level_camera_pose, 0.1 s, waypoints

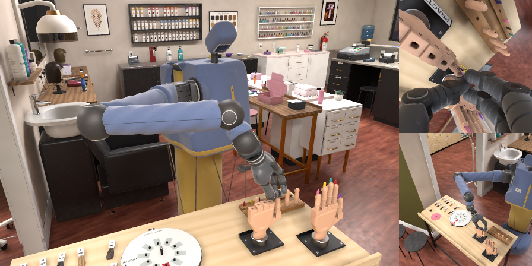R 261 563 873, 50 83 26, 34 -46 82, 0, tips 0 -6 176, 15 7 177, -15 6 177. Base. Camera 767, -1 36 93, 100 2 0
R565641468550583526534454582000t500500500i500500500m500500500 B500500500

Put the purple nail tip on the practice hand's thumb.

R565641468547584525535456582000t500507497i500494497m500496497
